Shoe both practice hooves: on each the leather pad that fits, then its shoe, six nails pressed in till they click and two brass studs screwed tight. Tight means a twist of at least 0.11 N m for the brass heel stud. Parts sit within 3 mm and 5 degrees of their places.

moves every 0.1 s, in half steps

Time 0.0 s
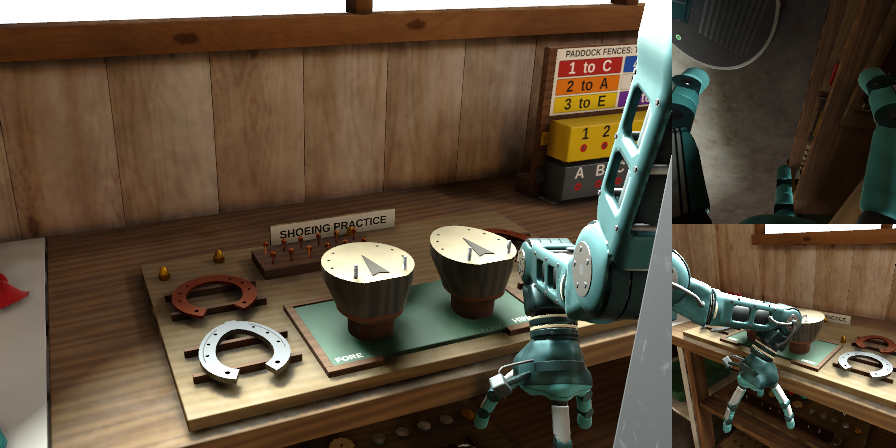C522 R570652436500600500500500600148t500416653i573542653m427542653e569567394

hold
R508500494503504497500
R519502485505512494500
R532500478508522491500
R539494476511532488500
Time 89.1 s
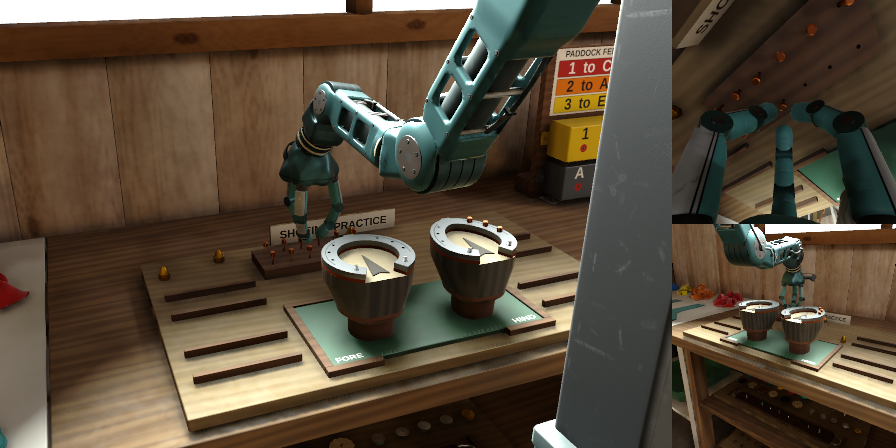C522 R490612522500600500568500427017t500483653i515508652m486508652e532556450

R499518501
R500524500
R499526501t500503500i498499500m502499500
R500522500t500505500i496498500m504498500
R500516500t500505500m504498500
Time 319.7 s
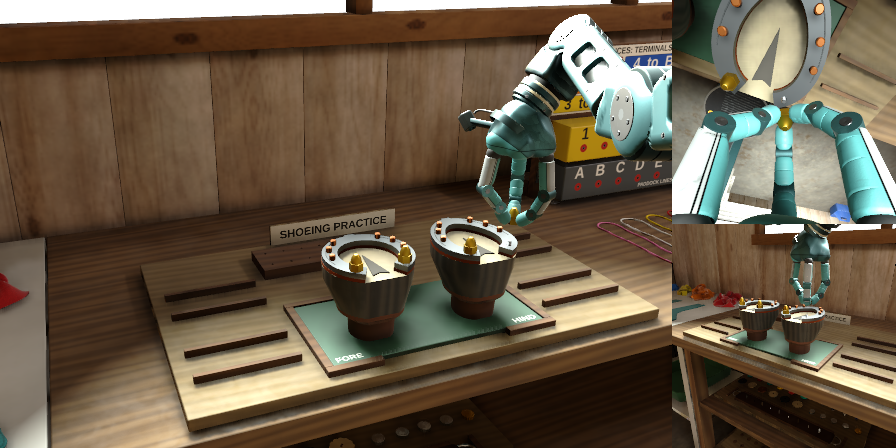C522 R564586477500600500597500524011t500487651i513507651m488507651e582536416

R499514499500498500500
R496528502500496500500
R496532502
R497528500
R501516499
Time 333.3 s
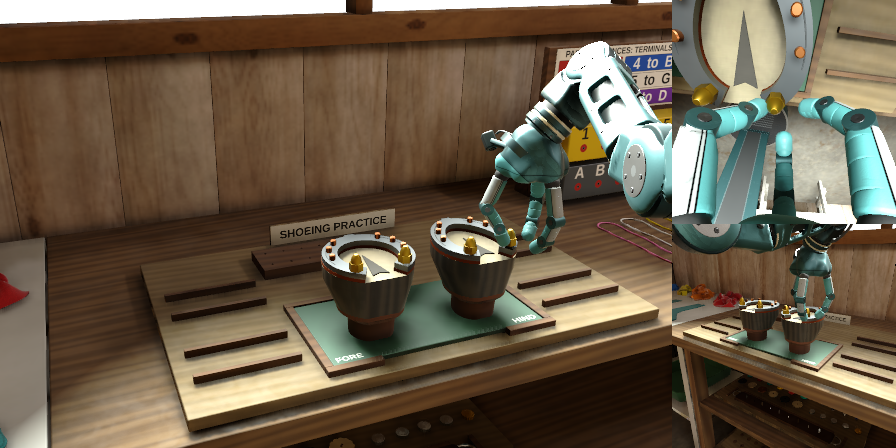C522 R567594475500600499600500490036t500473653i522513653m478513652e584549409

R503502506501618499500t500502500
R513502498501622499500t500504499
R520502494500604500500t500505499
R521502495503576500500t500507498
R509500511501520499500t500508498
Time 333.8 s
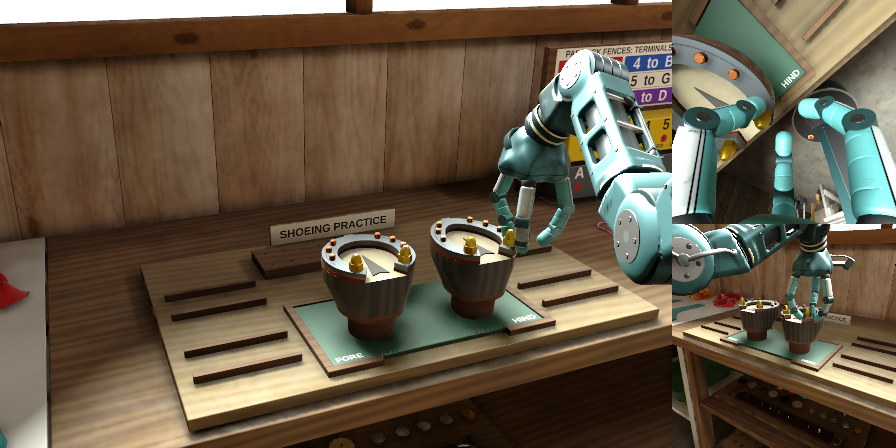C522 R569594475500600500555500416036t500472653i522513653m478513652e581562399

R485498527501462499500t500507498
R467498521500418500500t500501500
R463502498500396500500t500498500
R479500475500386500500t500497501
R500498465501390501500
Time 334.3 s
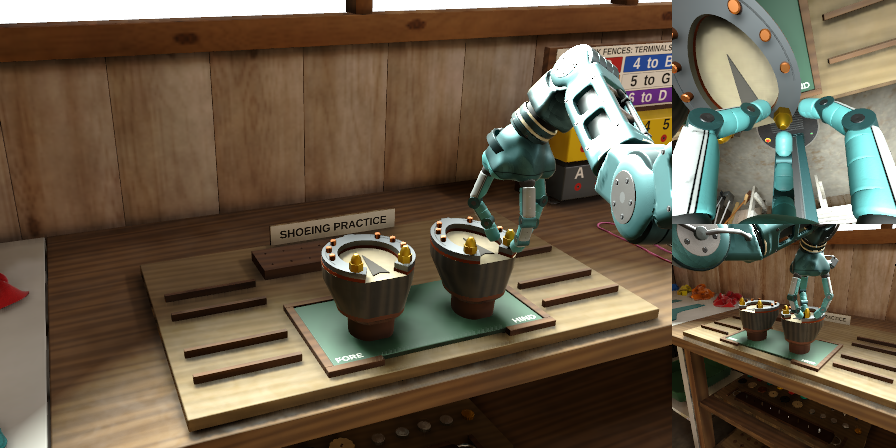C522 R564594476501600500595499467034t500476652i522513653m478513652e581553406

R522498474500412503500
R535498492499442501500
R523498511499486501500
R503502517500526500500
R492502514499568499500
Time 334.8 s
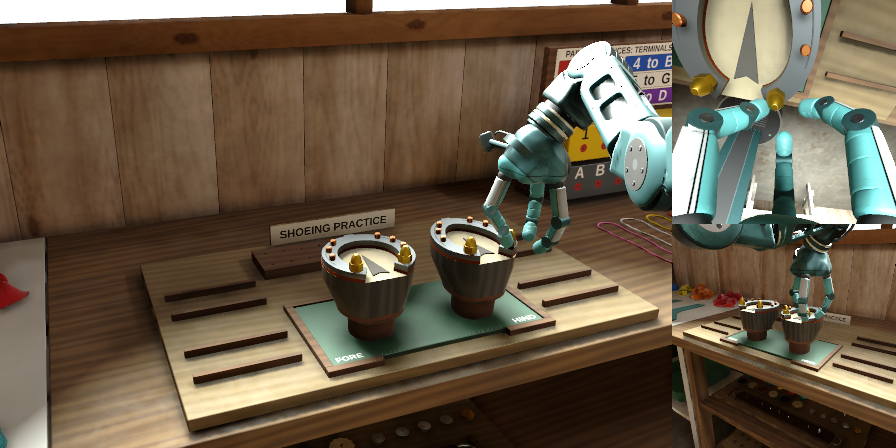C522 R568594474499600500600501503035t500474653i522513653m478513652e584547410

R495500512500598497500
R503500506501616499500t500502499
R513502498503620500500
R521502495503604500500t500505498
R521500495501578499500t500507498
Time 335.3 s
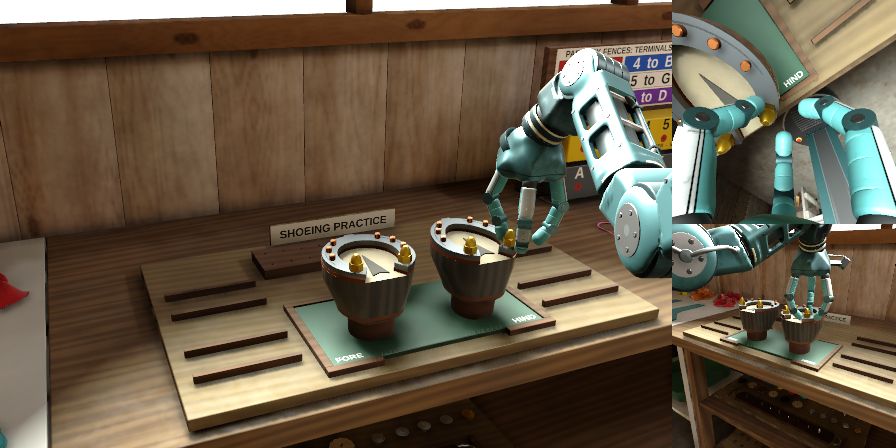C522 R568594475500600500564500423038t500470654i522513653m478513652e581561400

R506500511500520500500t500508498
R485498527500462500500t500507498
R470498521500416500500
R463500501501400499500t500499500
R473502491501426501500t500497501
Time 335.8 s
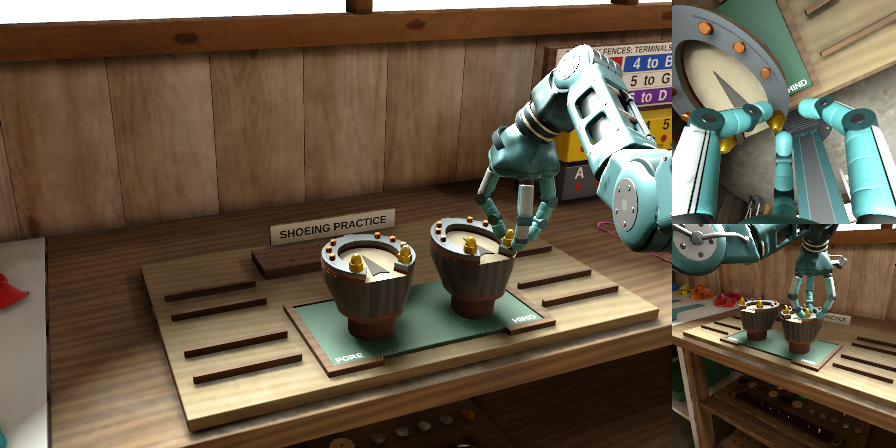C522 R565594478500600500586499448032t500478651i522513653m478513652e581554405

R488498495501468501500
Rt500498501
hold
R500500500
hold
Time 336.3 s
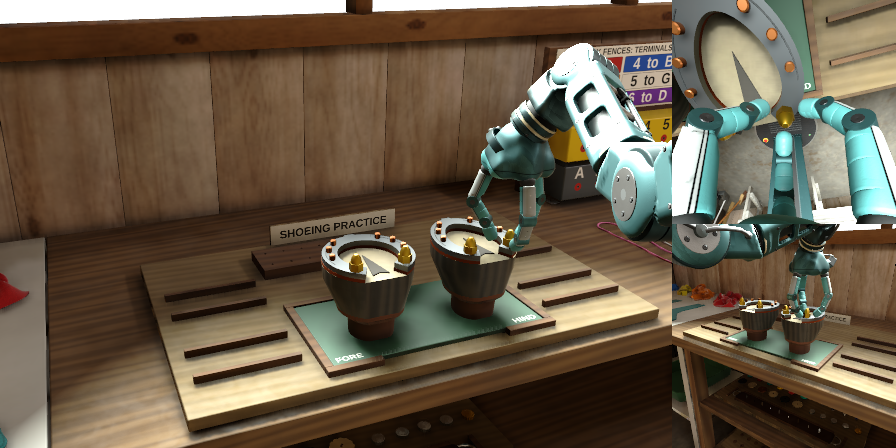C522 R563594477500600500592500461034t500475653i522513653m478513652e581553406

R501502493500480500500
R508500474500438500500
R517500470500418500500
R529500483500430500500
R528500502499464501500
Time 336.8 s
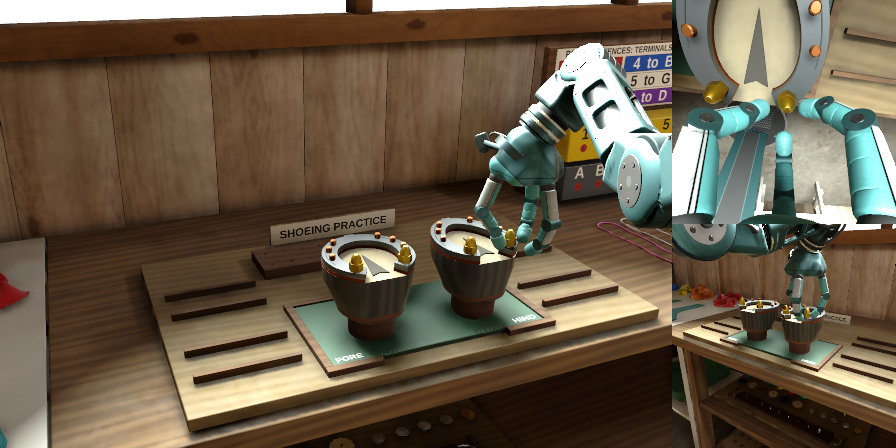C522 R566594473500600501600500505034t500475653i522513653m478513652e583549409

R512498514499504501500
R498500517499546499500
R492500512500584497500
R497500509501610499500
R507502501500622500500t500503499
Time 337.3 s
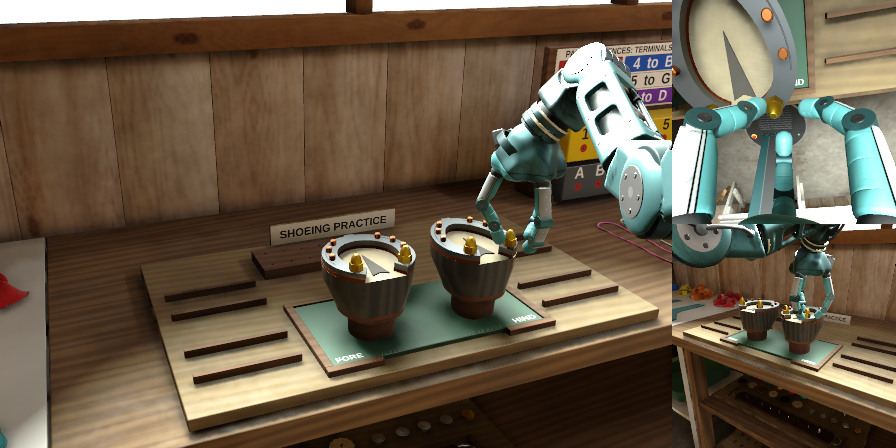C522 R567594475500600500592500462036t500471654i522513653m478513652e583554405

R517502497501614501500t500504498
R522502494503592500500t500506498
R517500502501550499500t500508498
R495498520500490500500t500508498
R474498528500438500500
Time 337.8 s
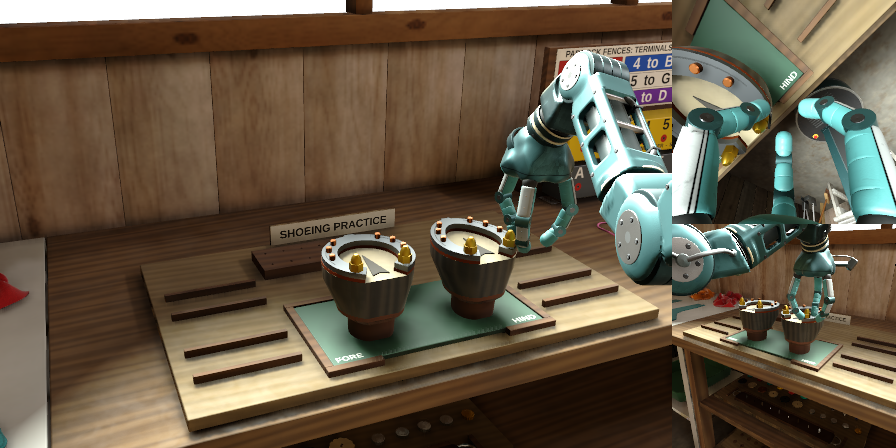C522 R569594476500600500558500418033t500477652i522513653m478513652e581560401

R464500513501404499500t500499500
R468502487500390500500t500497501
R489500468501386501500
R513498466500400503500
R532498481500426503500
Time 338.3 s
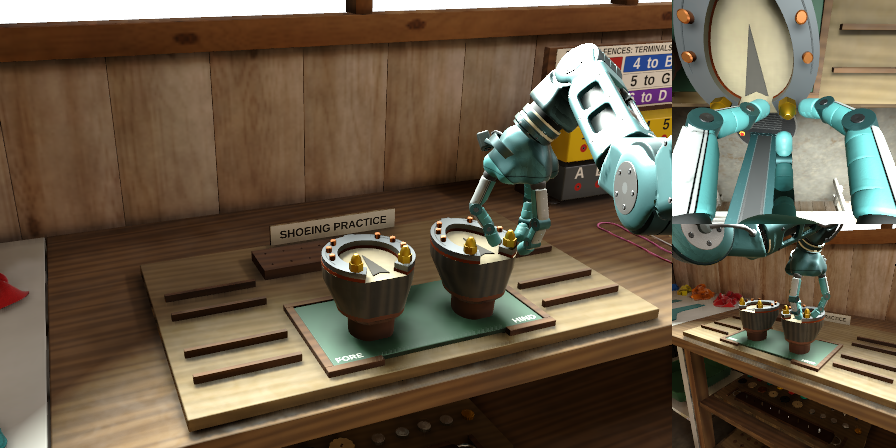C522 R565594473500600501600500494034t500475653i522513653m478513652e582551408

R530498500499464501500
R513500515499506499500
R498502517499546499500
R491502513501584499500
R497502509501610499500
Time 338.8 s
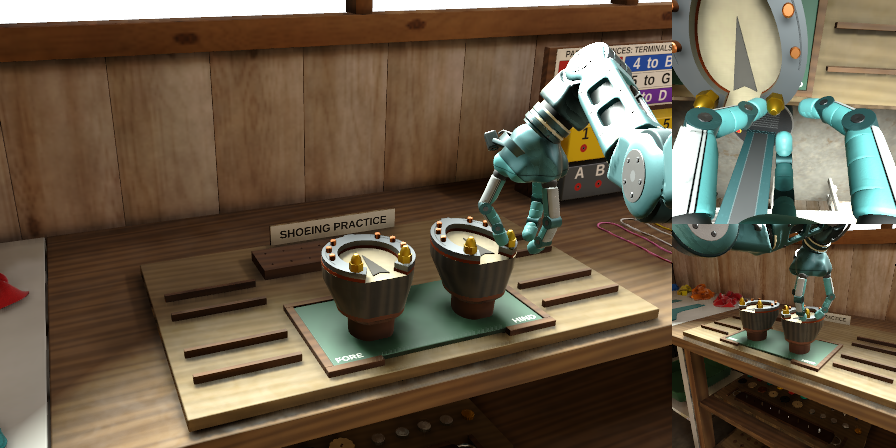C522 R567594475500600500598500481036t500473653i522513653m478513652e584551408

R509502503501622499500
R518502498500614500500t500504499
R522502494503592500500t500506498
R517500502501550499500t500508498
R495500520501490499500t500507498
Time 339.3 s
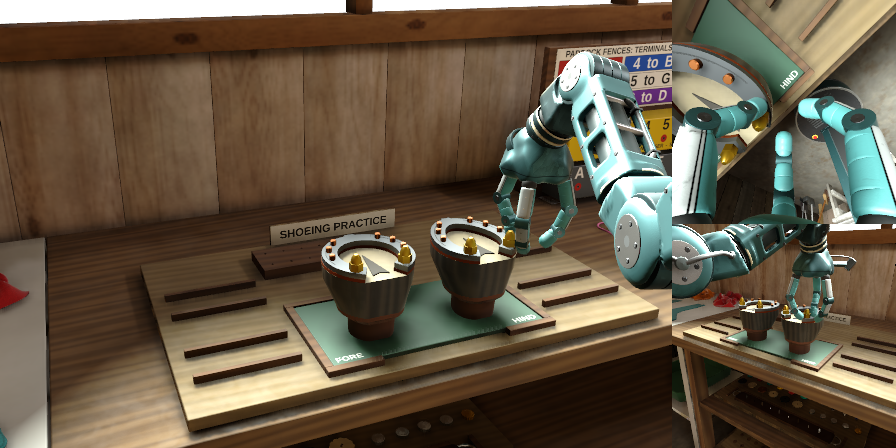C522 R570594475500600500553500415035t500474653i522513653m478513652e581562399

R478498529500446500500t500503499i497499499m502499499
R475500518500432500500t500504498i491495496m508495497
R480500501500434500500t500500501i498499500m501499500
R481500491501434501500t500501500i498499499m502499499
R486498492501432501500t500505499i495497498m506497498
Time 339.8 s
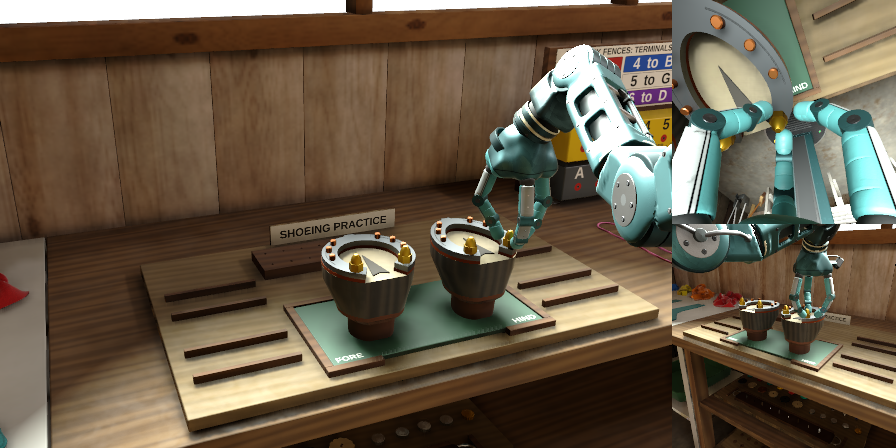C522 R565594478500600500589500454026t500478652i518510652m481511651e581554406

R493500496500426500500t500499500i502501501m499501501
R499502499500422500500t500501501i500500502m500500502
R501502501499424501500t500502499i498499499m502499499
R501502501499438501500t500500501i500500501m500500501
R500498500500466500500t500504501i497498501m503498501
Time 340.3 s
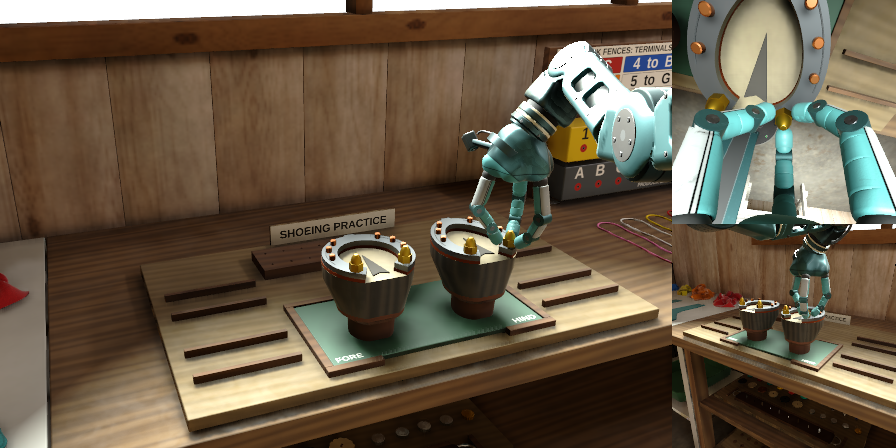C522 R564595478500600500599500516020t500481651i515509651m484509651e582539414

R499500499t500508501m506496501
Rt500505500i496498500m504498500
Rt500500499i495497500m500500499
Rt500511494i486492492m514492492
Rt500520489i476486483m525485483
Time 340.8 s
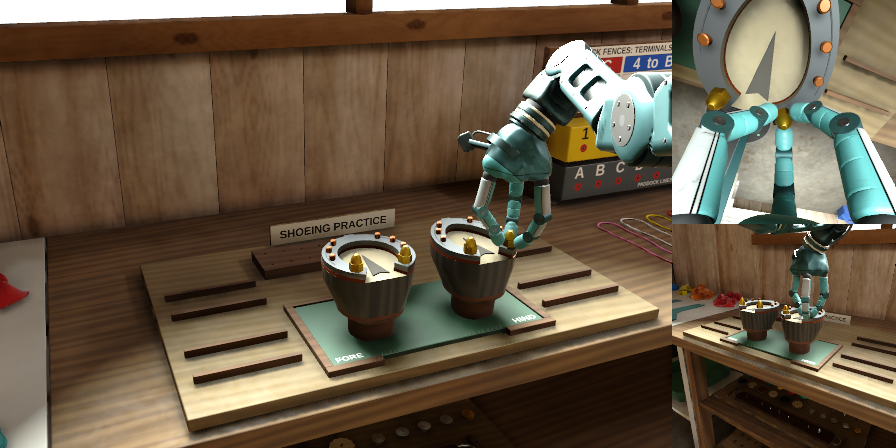C522 R564595477500600500598500520015t500484652i513507653m486508653e582537415

Rt500521489i477487483m525485483
R500498500500510500500
R500498500500526500500i478487484m524486483
R500498500500548500500
R500498500500570500500
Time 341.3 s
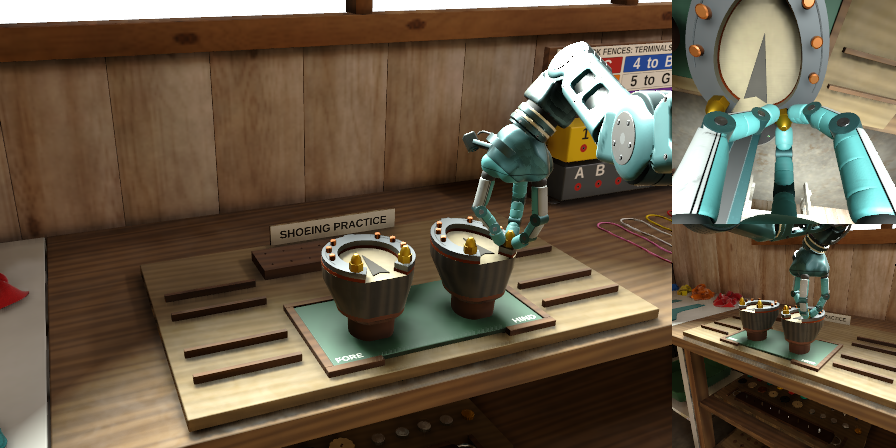C522 R564595477500600500600500503012t500486652i512507652m487507652e582543412

R500498500500586500500
R500498500503590500500
R500498500503592500500
R499498499500592500500t500520488i476486482m525485482
R499498499500588500500t500523486i473485479m528483479
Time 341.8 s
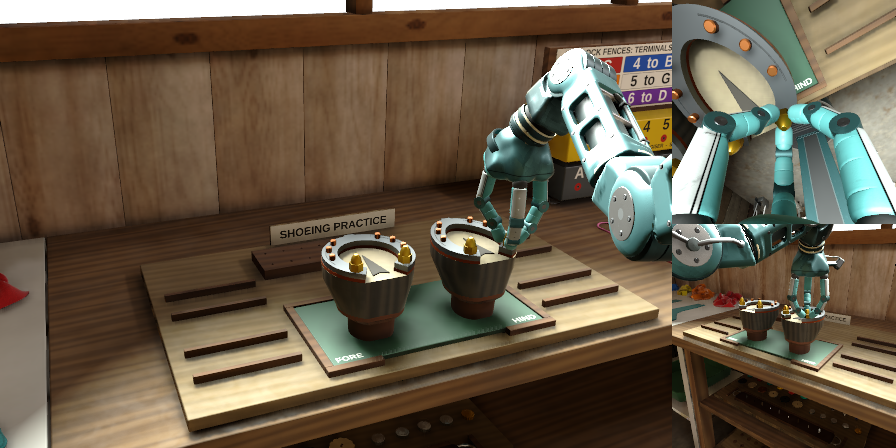C522 R564595477500600500573500432012t500486652i512507652m487508652e579558403

R499498499500582500500t500525484i470483475m531481475
R499498499500564500500t500515492i482490488m519489488
R499496499500536500500t500501499i498499499m503498499
R496494499t500499500i501501500m501500499
Rt500498500i502501500m501500499
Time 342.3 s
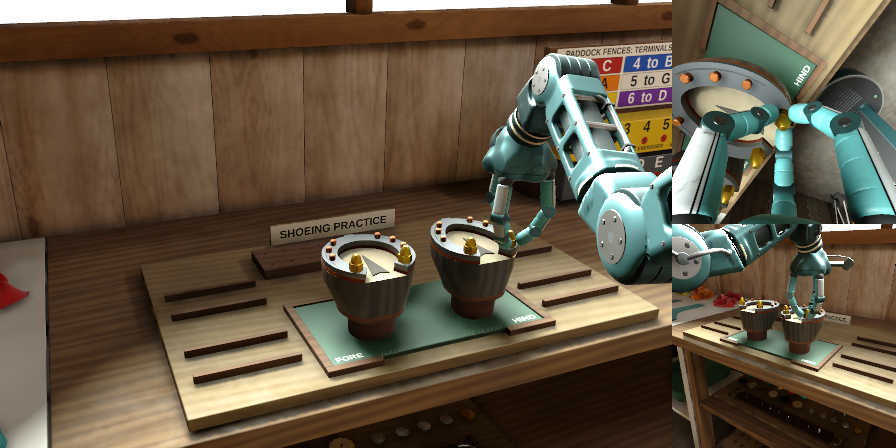C522 R564594478500600501537501407016t500485652i513508652m484509653e576561400

Rt500498500i501501500m500500499
Rt500497500i501501500m499501500
Rt500494500i505503499m495503500
Ri506503499m496502500
Ri504502500
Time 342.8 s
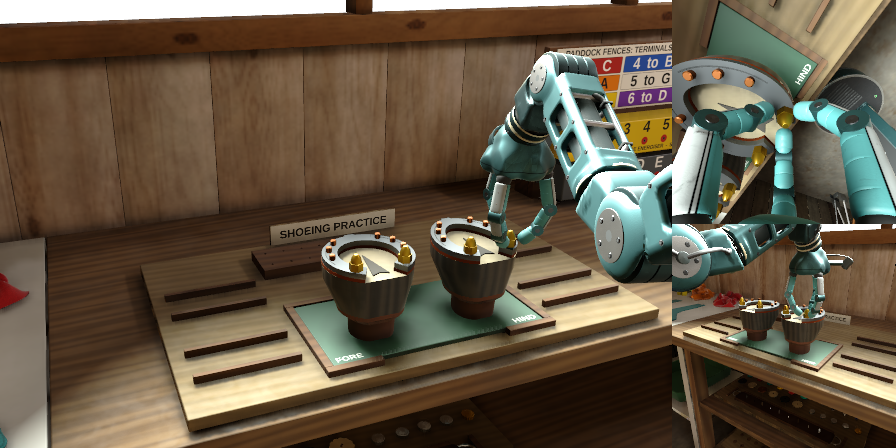C522 R563594477500600501537501407026t500479652i518511652m481511652e576561400

hold
hold
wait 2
R501500499500462500500
R501502499500424500500
R501500501500402500500
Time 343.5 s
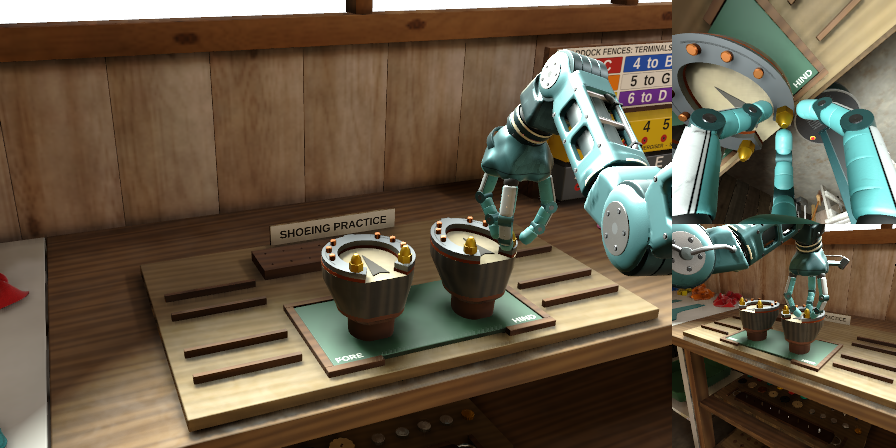C522 R564594477500600500566500425029t500478652i520512652m481511652e578560401

R500500503500402500500
R500498503500402500500
R501500501499402501500
R500500500499402501500
R500502500501408501500t500501500i498499500m502499500
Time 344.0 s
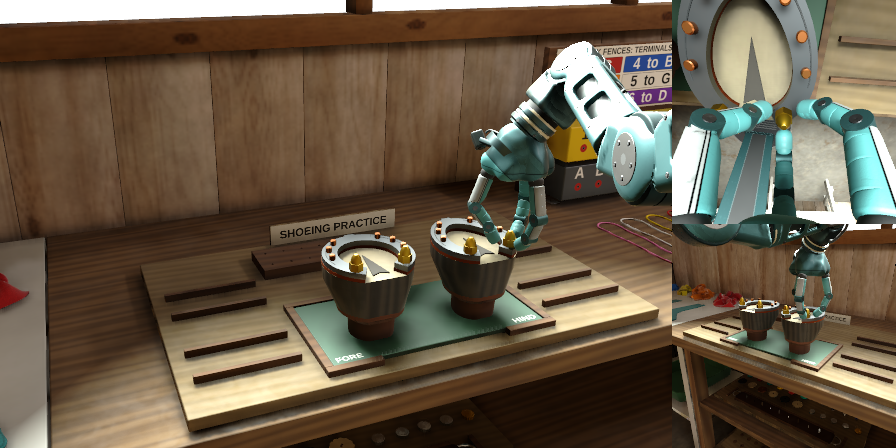C522 R564594477500600500600500501029t500478652i520512652m481511652e582546411

R500502500501438501500t500507500i493496500m507496500
Rt500509500i492495500m507496500
R500500500t500506498i491495496m508495496
Rt500514493i481489488m519489488
Rt500518489i477487483m524486482
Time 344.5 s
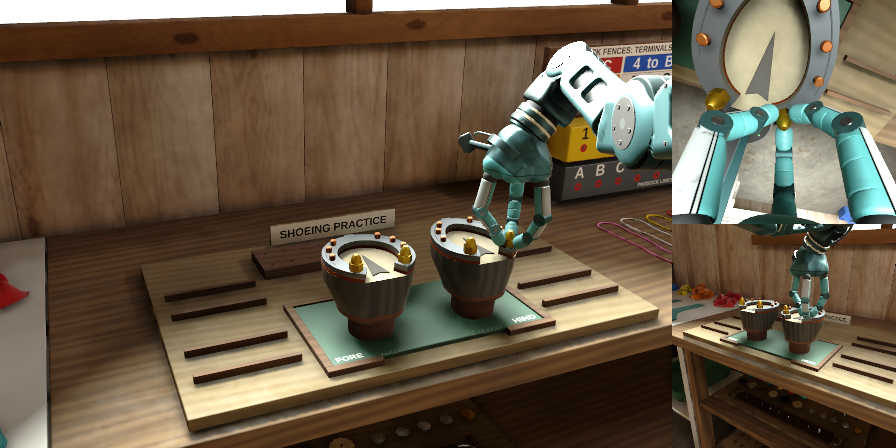C522 R564595477500600500598500520013t500485651i512507651m487508651e582538415

R500498500500502500500t500518490i477487484m524486483
R500498500500518500500t500520488i475485482m527484481
R500498500500540500500t500523486i472484478m529483477
R500498500500568500500t500524485i471483477m531482476
R500498500500590500500
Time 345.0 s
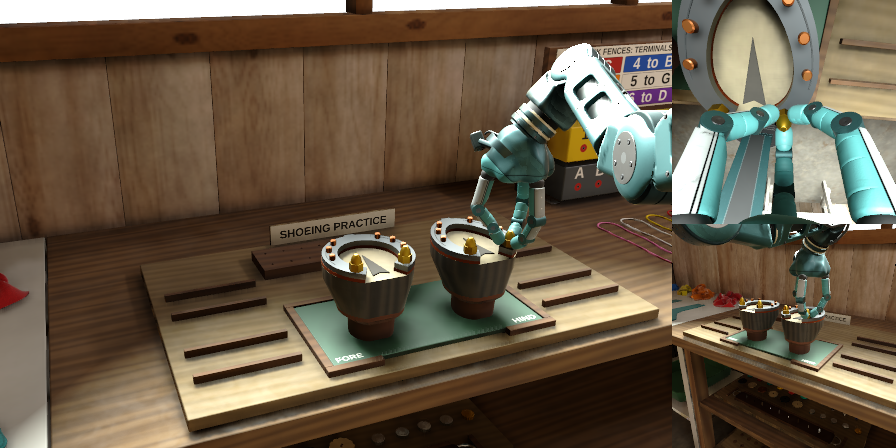C522 R564595477500600500600500495012t500485651i512507651m487508651e582545411

R500498500500602500500
R500498497500604500500
R496502496500598500500i478487483m534480472
R494506497500586500500t500518490i484491489m526484481
R494506500500556500500t500507497i493496496m508495496
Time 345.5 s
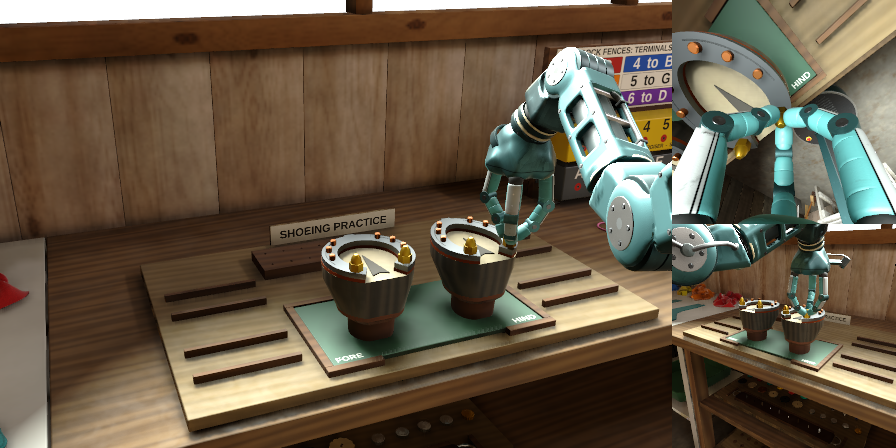C522 R564594477500600500558501419007t500486651i508504649m489506650e579559402

R493504502t500499500i500500499m497502502
Rm496502502
Rt500498499i501500499m496502501
R496504499t500497499i501500499m497502500
Rt500496500i502501499m496502500
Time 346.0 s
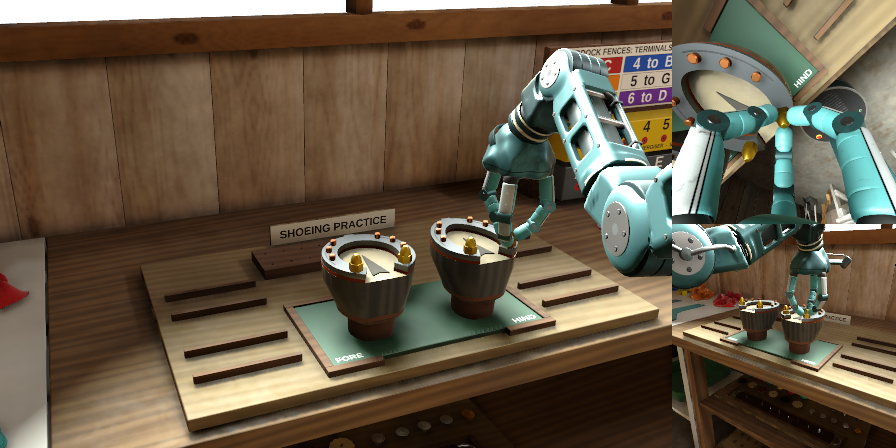C522 R564594478500600501554501416015t500483650i511506649m484509652e578560401

Rt500498500
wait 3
Ri499500500
hold
R500492500
R500484500
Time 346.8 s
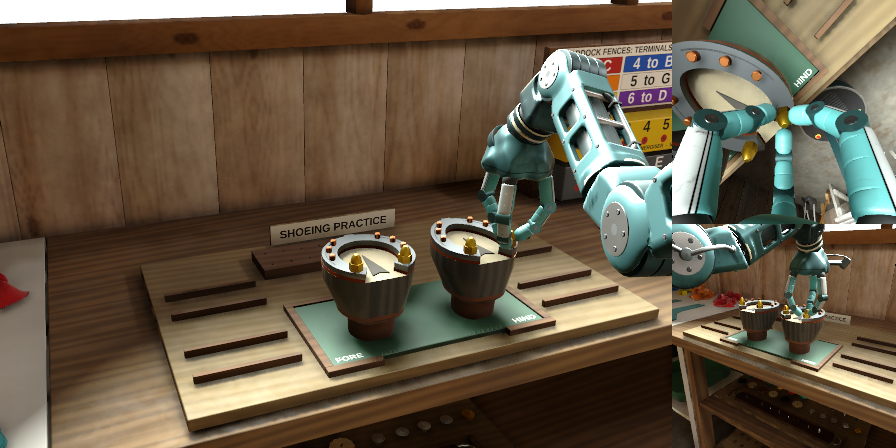C522 R564594477500600500554500416019t500482650i513507648m482511652e578560401

R500478500i498499500
R500480500500498500500t500499501i502501501m499501500
R500486500500470500500t500497502i505503503
R500494500500438500500t500496502i506504503
R501500501500420500500i505503502
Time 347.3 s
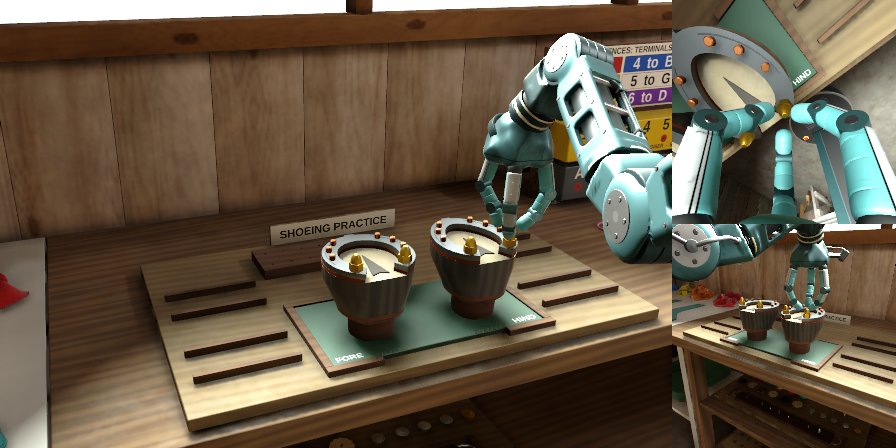C522 R563590477500600500565500424023t500480651i515509650m481511652e579557404

R501500501500416500500i504502502
R501500501500416500500t500499500
R500498500500414500500
R500498500500414500500
R500500500499418501500
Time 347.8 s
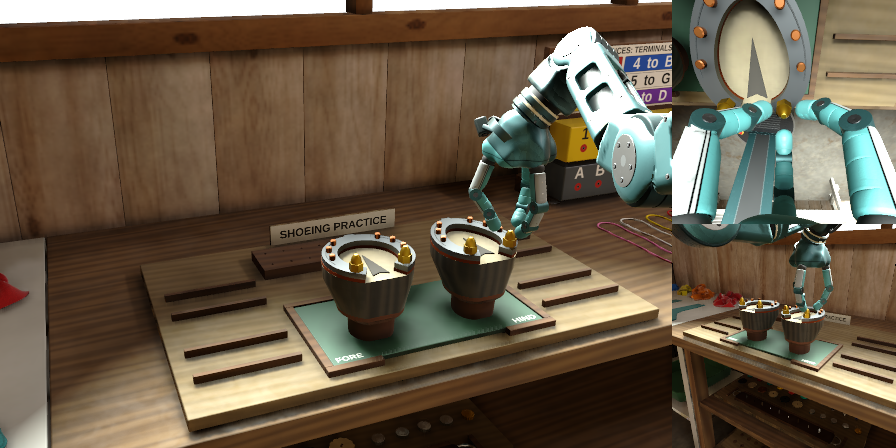C522 R564590477500600500600500496028t500478652i519511653m480511652e582544412

R500508500499446501500
R500516500
R501522499500496500500
R500520500
hold
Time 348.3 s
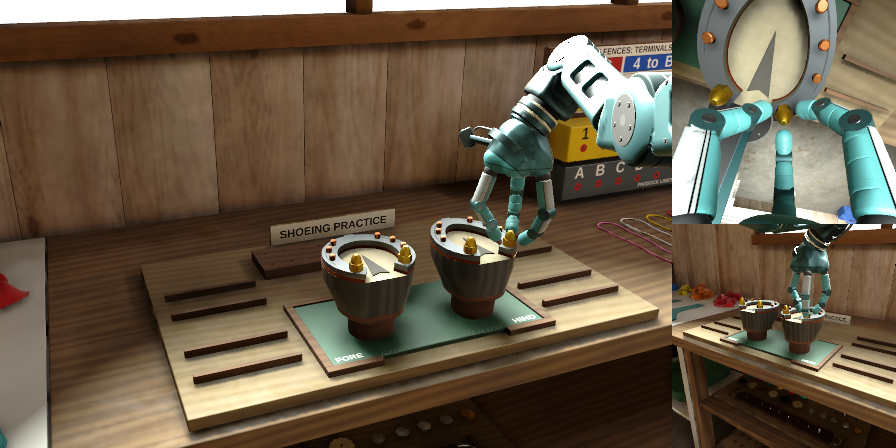C522 R564593477499600500598501520028t500478652i519511653m480511652e582537415

hold
R500500500
hold
hold
R500502500
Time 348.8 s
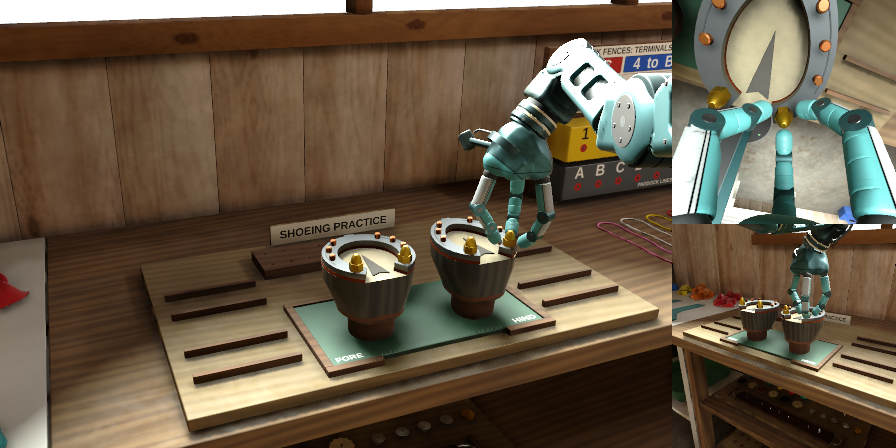C522 R564594477500600500598500520028t500478652i519511653m480511652e582537415

R500506500t500502500i497498500m502499500
Rt500507500i493496500m507496500
Ri495497499m505497500
Rt500507497i490494495m509495496
Rt500516492i479488487m521488487
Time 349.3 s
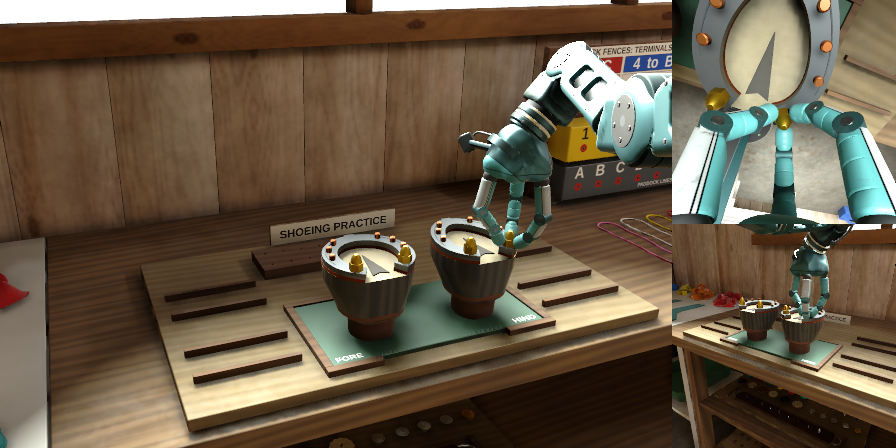C522 R564595477500600500598500520014t500485651i513507651m487508651e582537415

Rt500524486i470482477m530483477
R500498500500504500500t500525485i469482476m531482476
R500498500500518500500
R500498500500538500500
R500498500501566499500
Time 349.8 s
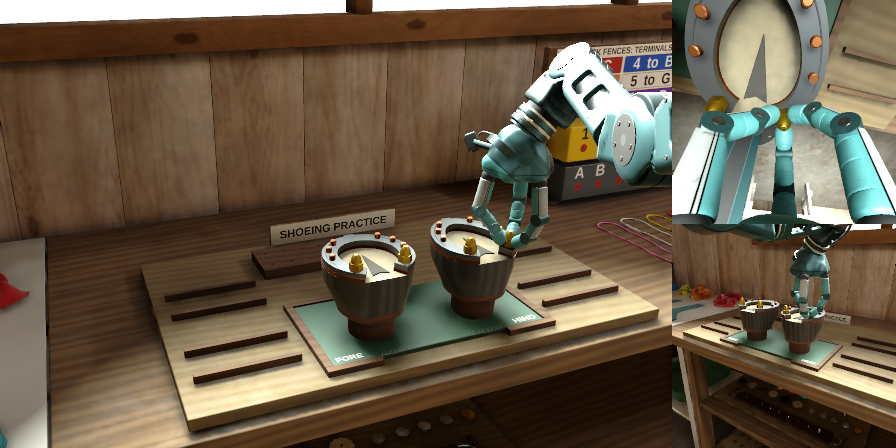C522 R564595477500600500600500508011t500486651i511507651m488507651e582541413

R500498500501588499500
R500498500500592500500
R500498500501582501500t500519489i476486483m524486483
R499500499500552500500t500506497i491495495m510494495
R497504497t500498501i502501501m499500500
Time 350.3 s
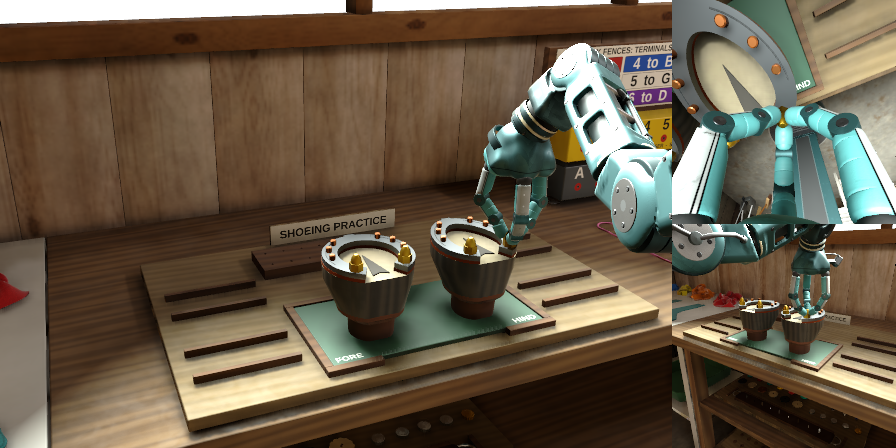C522 R564593478500600501583500444008t500487650i509505650m488507651e580555405

Rt500497500i503502501
Rt500497500i504502501m497501500
R499506499500500500500t500497500i505503501m497502501
Rt500496500i507504501m495503501
Rm495503500
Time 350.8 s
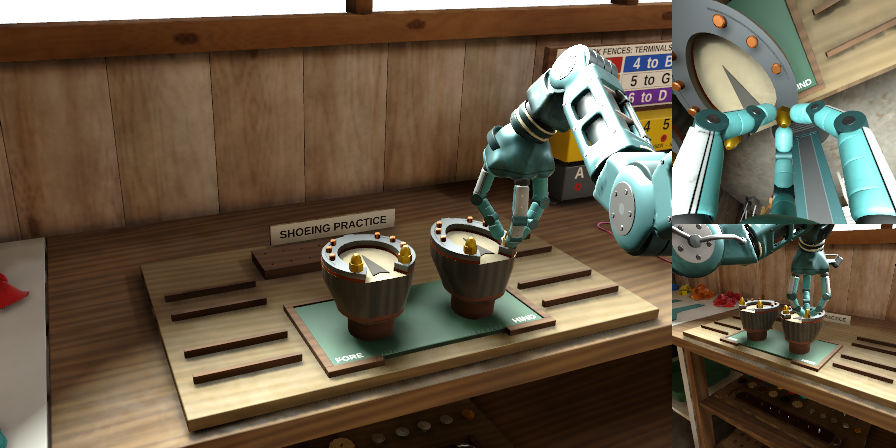C522 R564594477500600501582500443019t500482651i515509651m484509651e580556404

Rm496502500
Rt500498501i503502501m498501501
Rt500498501m499501501
Rt500497502i502501501m499501501
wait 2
Ri501501500
R500496500
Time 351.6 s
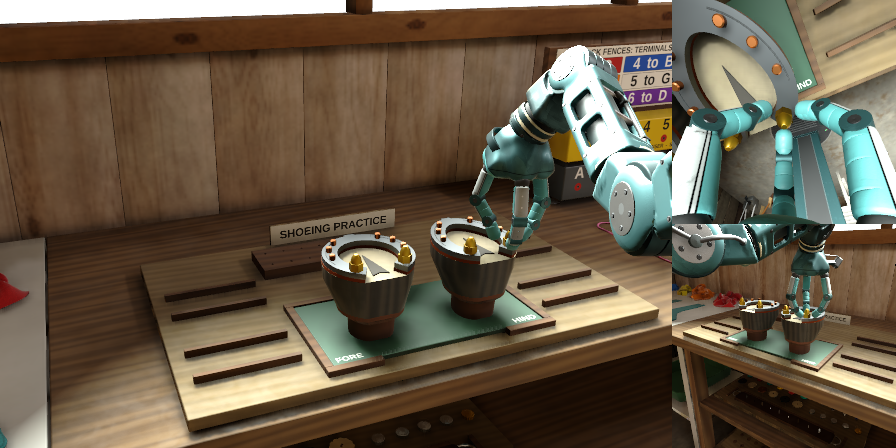C522 R564594477500600501583500444028t500478653i519511652m481511652e580556404

R500476500
R500450497t500497500i503501500m497502500
R502426480t500492500i507504500m492504500
R506412462t500487500i512507500m488507500
R508412445t500484500i514508501m485508501
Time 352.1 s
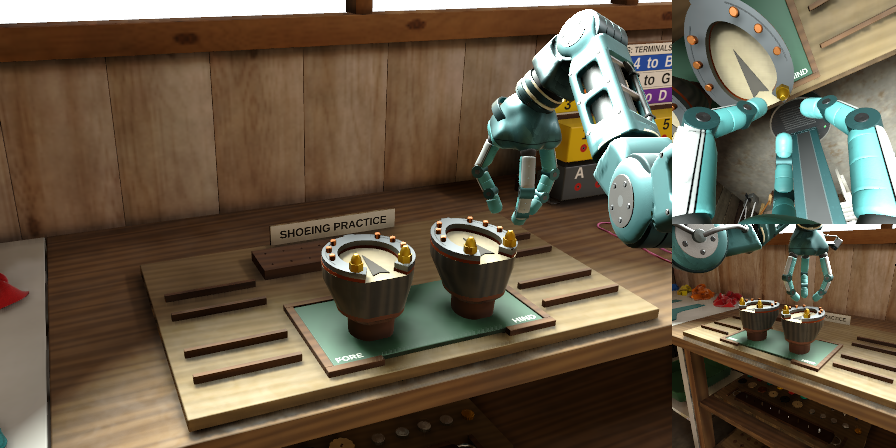C522 R564581474500600501583501444043t500470653i526515652m474515652e580554405

R509420437t500483499i516509500m484509500
R507440446t500482500i516509500m484509500
R506458462t500482500i516509500m484509500
R502480480t500482500i516509500m484509500
Rt500483500i516509500m484509500
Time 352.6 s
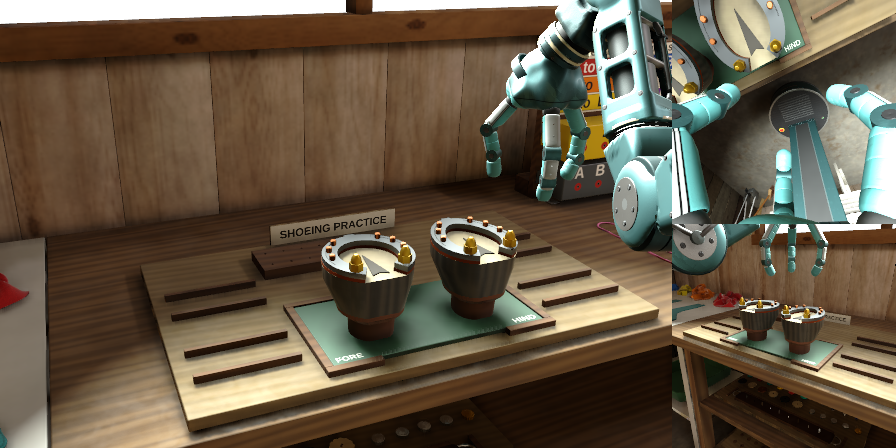C522 R566567462500600501583501444099t500442653i549528653m451529653e581555405

Rt500485500i516509500m484509500
Rt500484500i516509500m484509500
Rt500487500i514508499m486508499
hold
Rt500493500
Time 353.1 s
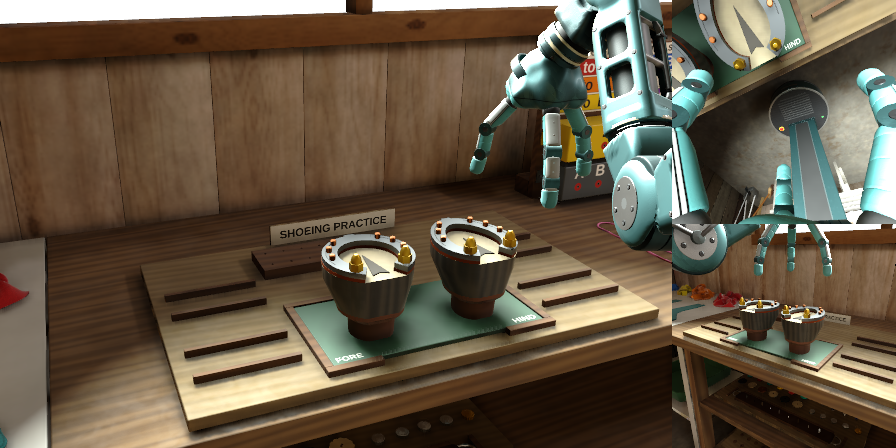C522 R566567462500600501583500444148t500419653i572542652m428542652e581555405

Rt500496499
Rt500499499
Rt500501500
hold
hold
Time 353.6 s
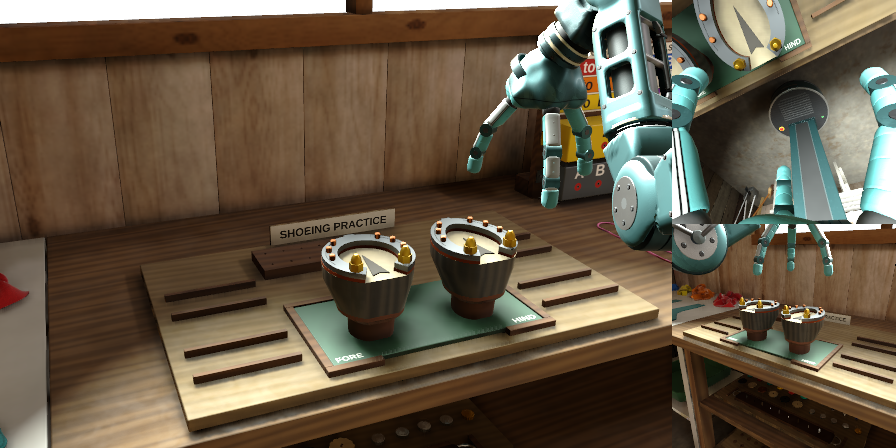C522 R566567462500600500583500444148t500416652i573542652m427542652e581555405

hold
hold
hold
hold
hold
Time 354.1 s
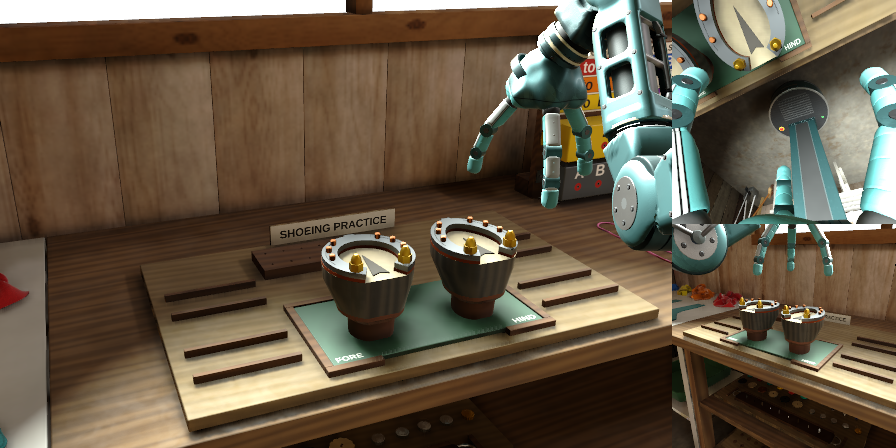C522 R566567462500600501583500444148t500416652i573542652m427542652e581555405

done
